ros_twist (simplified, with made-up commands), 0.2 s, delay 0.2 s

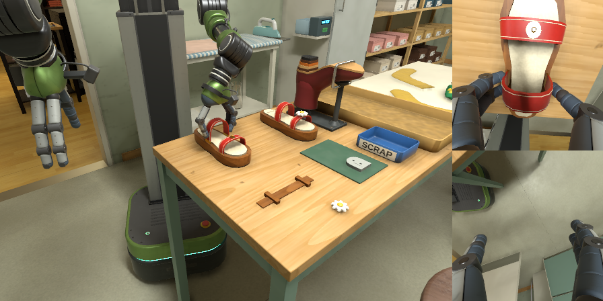R 662 -164 212, 0 0 -100, 100 0 0, 126, tips 0 -75 146, 12 74 147, -12 74 147. L 391 162 64, 0 0 -100, 43 -90 0, 65, tips 0 40 145, 12 -42 146, -12 -42 147. Base. Camera 1189 25 455, -85 17 -50, 21 98 -1

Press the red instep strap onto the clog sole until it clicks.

right_twist: {linear: {x: 0.000, y: 0.000, z: 0.000}, angular: {x: 0.00, y: 0.00, z: 0.00}}
right_gripper: {position: 0.126}
right_thumb: {thumb_x: 0.000, thumb_y: 0.000, thumb_z: 0.000}
right_index: {index_x: 0.000, index_y: 0.000, index_z: 0.000}
right_middle: {middle_x: 0.000, middle_y: 0.000, middle_z: 0.000}
left_twist: {linear: {x: 0.001, y: 0.000, z: -0.022}, angular: {x: 0.00, y: 0.00, z: 0.00}}
left_gripper: {position: 0.050}
left_thumb: {thumb_x: 0.000, thumb_y: -0.022, thumb_z: -0.015}
left_index: {index_x: 0.000, index_y: 0.020, index_z: -0.010}
left_middle: {middle_x: 0.000, middle_y: 0.020, middle_z: -0.010}
cmd_vel: {linear: {x: 0.000, y: 0.000}, angular: {z: 0.00}}
